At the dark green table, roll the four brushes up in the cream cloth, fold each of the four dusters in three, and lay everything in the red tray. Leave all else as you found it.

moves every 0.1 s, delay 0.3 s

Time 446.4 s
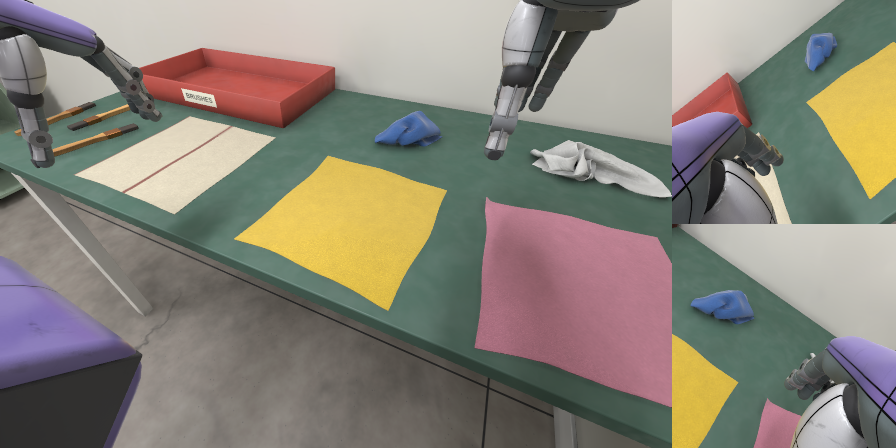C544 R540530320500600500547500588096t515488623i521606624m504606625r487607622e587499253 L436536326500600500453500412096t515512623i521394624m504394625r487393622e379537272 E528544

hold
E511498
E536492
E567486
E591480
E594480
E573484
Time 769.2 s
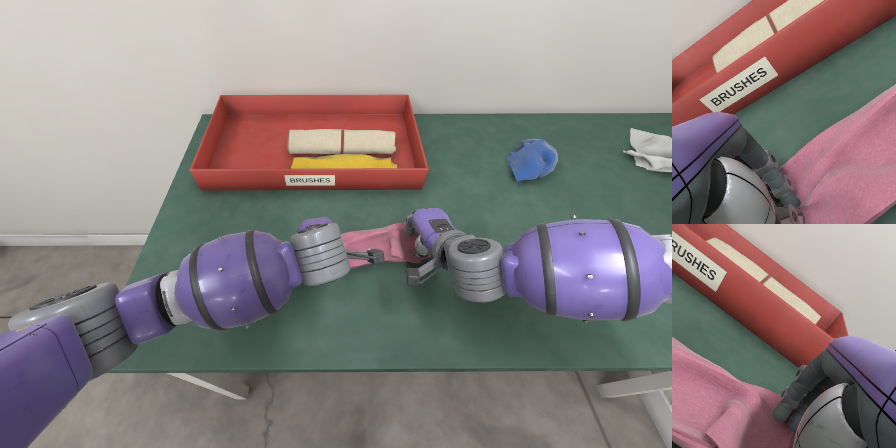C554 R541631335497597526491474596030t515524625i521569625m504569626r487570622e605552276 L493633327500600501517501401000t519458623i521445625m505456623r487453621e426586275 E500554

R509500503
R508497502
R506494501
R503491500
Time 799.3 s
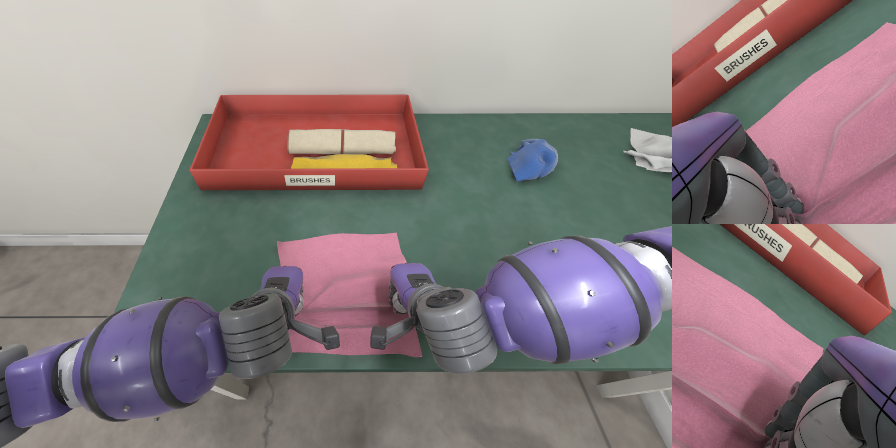C554 R528628302500600498497502600000t515539626i521552626m509551626r488547622e599550283 L480629301500600498503498400000t514460625i522449626m503450626r487453622e407585259 E500554

R499486520493499500500e498480507 L498486519493499500500
R499489521492499499500 L498489521493499500500
R499490523492500499500 L498491522492500500500
R499493523492500500500 L498494522492500500500
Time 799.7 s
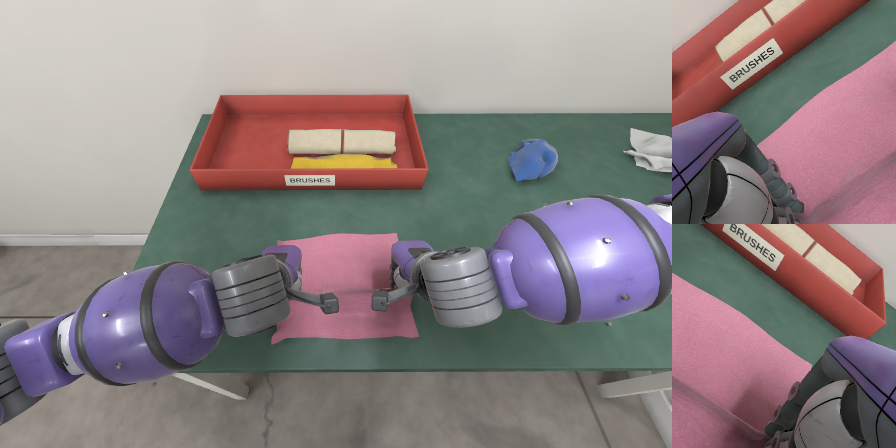C554 R527621308500600490496510599000t515539626i522552626m509551626r488547622e599542286 L480621306500600490504490401000t514460625i522449626m503450626r487453622e409582266 E500554

R499494524492499500500 L498494523492499500500
R499498524492499499500 L498497523492499499500e506491516
R499500525492500499500 L498499523492500499500
R499502525492500500500 L497502523492500499500
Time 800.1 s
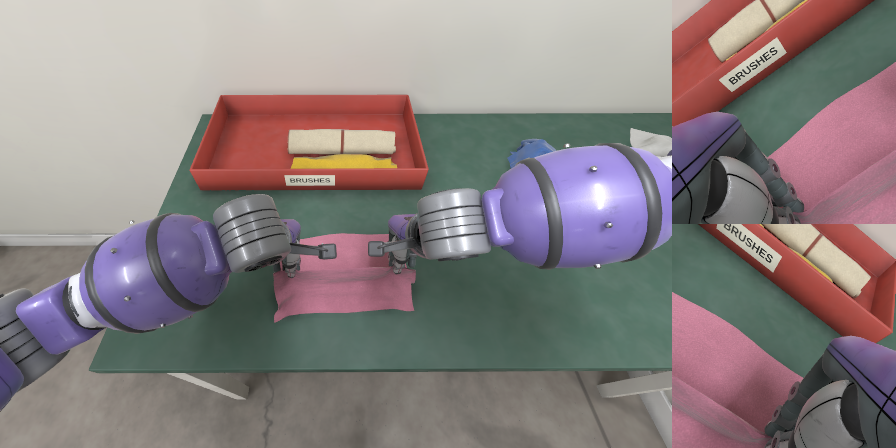C554 R527617316501598480496520598000t515539626i522552626m509551626r488547622e597538288 L479618314500598480504480402000t514460625i522449626m503450626r487453622e411580271 E500554

R500503525491499500500e485496511 L497503524492499500500
R499506523492499500500e484498511 L498506523492499500500
R499509523493499499500 L498509522492499500500
R500512522493500499500 L497512521493500500500
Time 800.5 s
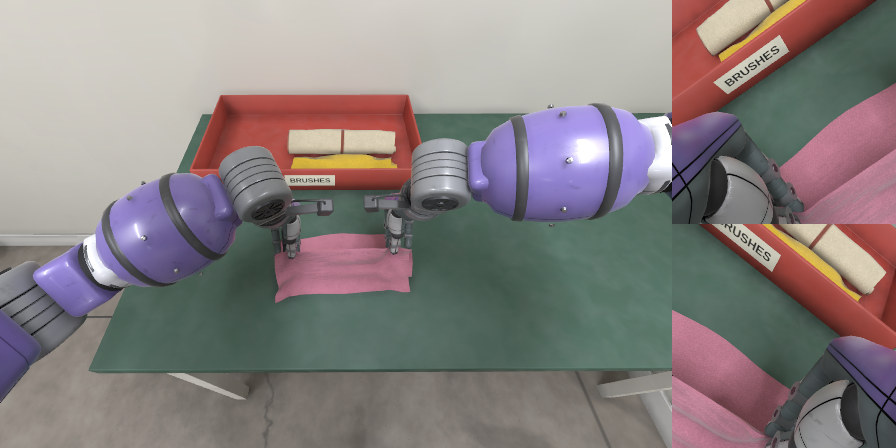C554 R526617326502595469496532595000t515539626i522552626m509551626r488547622e593535292 L479618323502595469505469405000t514459625i522449626m503450626r487453622e414577277 E500554

R500514520493500500500 L497513519494500500500
R500517517494500500500 L498516517495500500500
R500520515495499499500 L498519514495499500500
R500520510497499499500 L498519510497499500500
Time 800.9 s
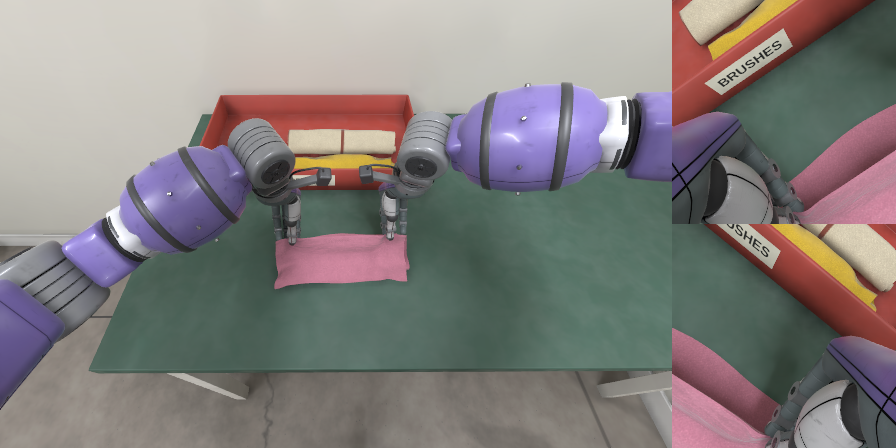C554 R526620335502591458495542590000t515539626i522552626m509551626r488547622e586536296 L478621332502591458505458410000t514459625i522449626m503450626r487453622e420575283 E500554

R501518506498500499500 L498518507498500500500
R501515503 L498515504
R501511501 L499511501
R501506500 L499506500
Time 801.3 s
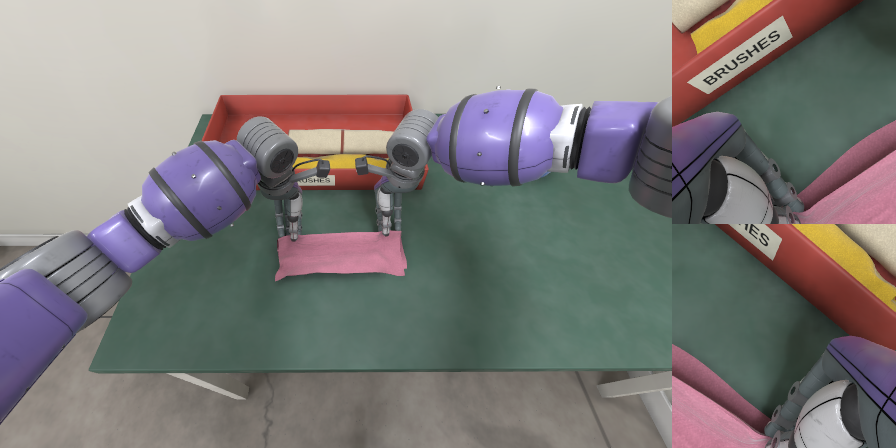C554 R525628341503587450494550587000t515539625i522552626m509552626r488547622e578542299 L478628338503587451506451413000t514459625i522449626m503450626r487453622e426575285 E500554

hold
hold
hold
hold
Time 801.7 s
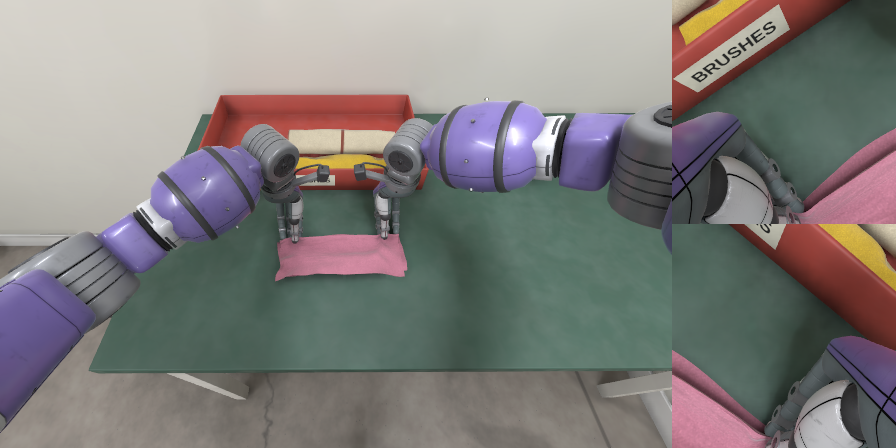C554 R525632342503586450495550586000t515539625i522552626m509552626r488547622e576544300 L478631339503587450505450414000t514459625i522449626m503450626r487453622e427576285 E500554

hold
Rt505542477i497475488 Lt507460478
Rt503530485i498484492m496493495r499505500 L499501499499499500500t505471486i498515493m501506495r500495500
R502499499t501506495i500503499m496506499r500510500 L499500498t502496496i499497498m501491499r500489500
R501498498t500488499i499509499m498514500r499519500 L499499498t500514499i498486500m501483499r499481500
R501498498t500484500i499517500m499514499r500514500 L499498498t499518500i495483500m501484500r500484500
R500498498t500483501i499515500m499512500r501509500 L500498497t500518501i498485500m500490500
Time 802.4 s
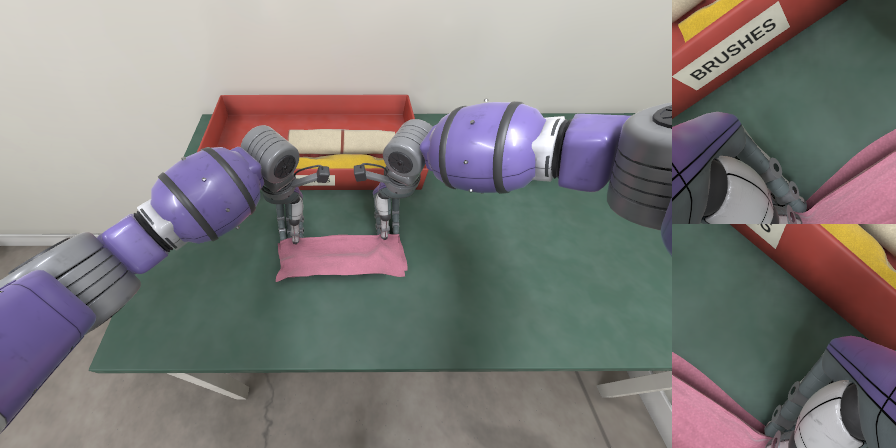C554 R525632342503587450495550586000t515540625i522553626m506552626r487550622e576544300 L477632339504586450506450414000t516458625i527450626m503448626r487450622e427576285 E500554

R500498498502500500500t500493500i500507500m499505500r501505500 L501498496502500500500t500507501i498494500r501496500
R500498497504500501500t500499500e506494499 L501498495504500500500t500501500i499499500
R500498496505500501500 L501499495506500500500r500499500
R501498495507500500500 L500499495507500501500m500501500
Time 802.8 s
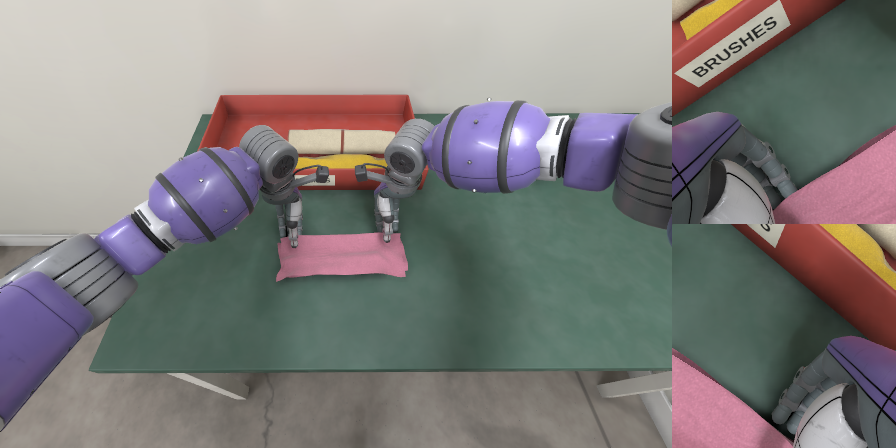C554 R526631341503587451495549587030t515524624i521569625m504569625r488567622e578544299 L477631337504587450506450413030t515476624i521431625m504431625r487432622e425576284 E500554

R500499494509500500500 L500499494509500501500
R501500494511500501500 L501499494511501501500
R500500495512499501500 L501500494512500501500
R500501495512500501500 L501501494512500501500
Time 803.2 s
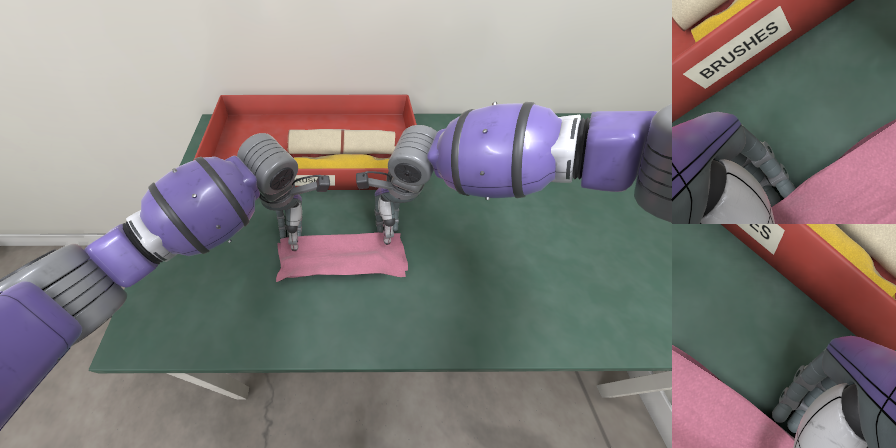C554 R526630339503592460494540591029t515525624i521569625m504569625r488569622e582541298 L477630336503591460507460409029t515475624i521431625m504432625r487431622e422578281 E500554

R500502496512500501500 L500501495512500501500
R500502497511500501500 L500502496511500500500e490502491
L500501498507500500500
R500500499502500500500
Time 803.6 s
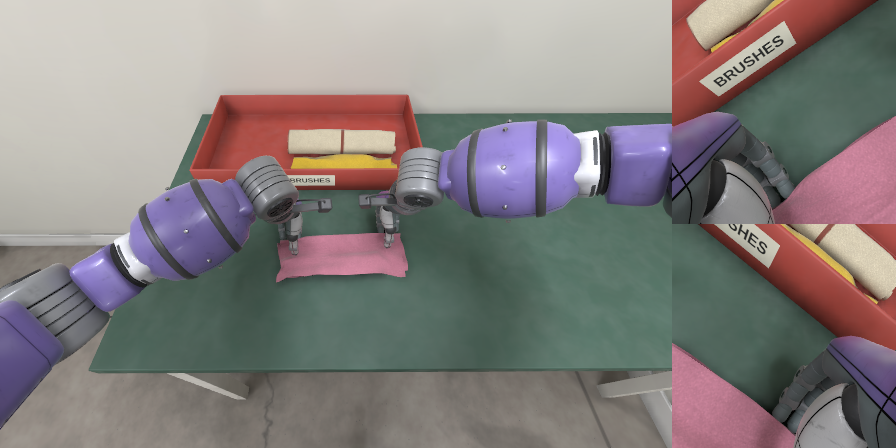C554 R526630338502597474494526596029t515525624i521569625m504569625r488569622e586542296 L478631334501597474507474404028t515475624i521431625m504432625r487431622e418580277 E500554

R500500500
hold
R500500500500500500500
R499500498502500500500 L500500498502500500500
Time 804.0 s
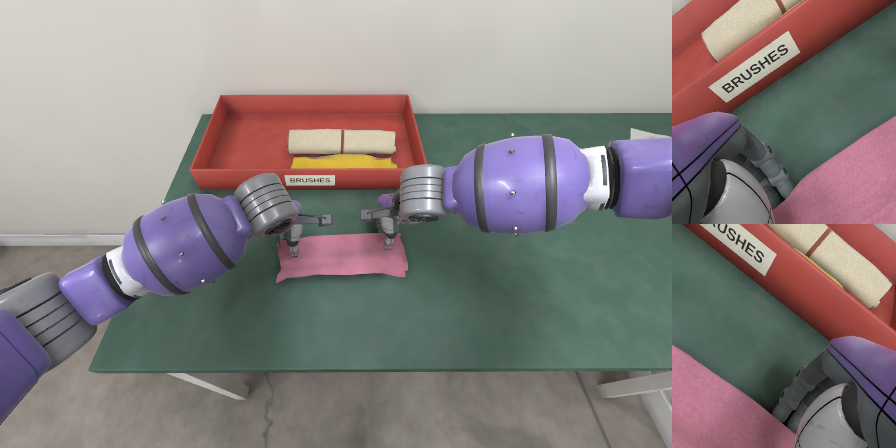C554 R526631338501598482494518598029t515525624i521569625m504569625r488569622e588543294 L478631334501598482507482402028t515475624i521431625m504432625r487431622e416580275 E500554

R499501497504500500500 L500501496504500500500
R500502496506500500500 L500502495506500501500
R500502495507500501500 L500501495507500501500
R500502495507500501500e505504496 L500502495507500501500
R500501496507500501500 L500502495507500500500
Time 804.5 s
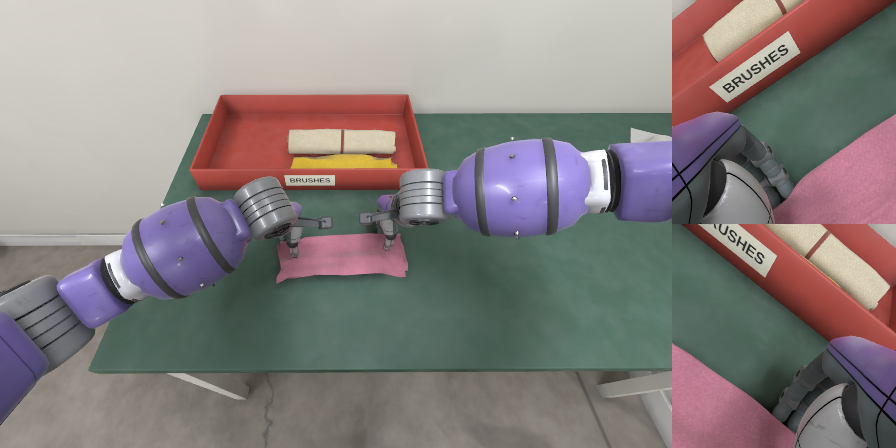C554 R526631337501599486493514599029t515525624i521569625m504569625r488569622e589545293 L478631333501599486507486401028t515475624i521431625m504432625r487431622e415581273 E500554

R500502497506500500500 L500502497506500500500
R499501498505500500500 L500501498505500500500
R500501499503500500500
hold
